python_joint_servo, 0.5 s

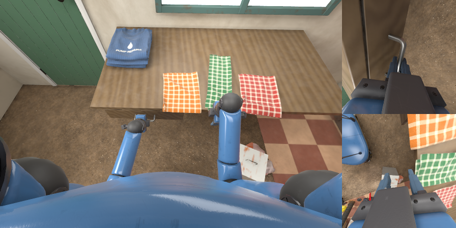R joints -3 -1 125 0 -112 -87, 444 -199 868, 21 0 -98, 98 0 21, 50. L joints -7 -11 99 -5 -54 -80, 492 182 710, 57 0 -82, -82 -2 -57, 12. Torso joints 638. Base. Camera 96 3 1545, 47 2 -88, 4 -100 0
right.servo_j([-0.049, -0.013, 2.179, -0.008, -1.950, -1.523])
right.gripper.move(0.050)
left.servo_j([-0.121, -0.187, 1.733, -0.091, -0.941, -1.403])
left.gripper.move(0.012)
torso.move(0.638)
base.move(0.000, 0.000, 0.000)

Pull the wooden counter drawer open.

right.servo_j([-0.050, -0.012, 2.178, -0.008, -1.950, -1.523])
left.servo_j([-0.146, -0.313, 1.836, -0.109, -0.923, -1.379])
left.gripper.move(0.000)
